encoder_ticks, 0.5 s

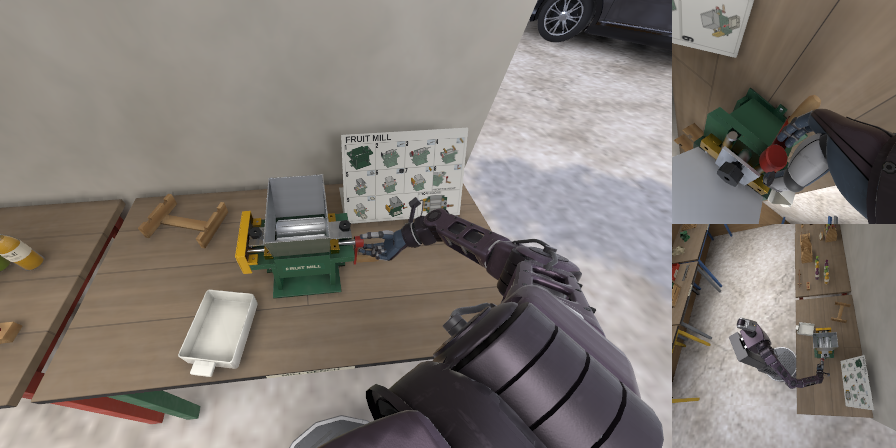R joints 4 58 -21 62 128 -55 75, 440 -372 148, 59 81 -1, 5 -5 -100, 44, tips 12 11 105, 20 67 106, 5 68 105, -8 34 52, -18 33 46. Torso joints 839. Base. Head -36 49. Camera 113 -49 757, 53 -38 -76, -58 -81 0
2094,2707,1804,2758,3503,1423,2902,44,12,11,105,20,67,106,5,68,105,-8,34,52,-18,33,46,839,0,0,2048,1644,2610

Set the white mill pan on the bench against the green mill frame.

2064,2721,1843,2691,3538,1357,2835,42,12,12,105,20,67,106,5,67,105,-8,34,56,-18,33,48,839,0,0,2048,1645,2610
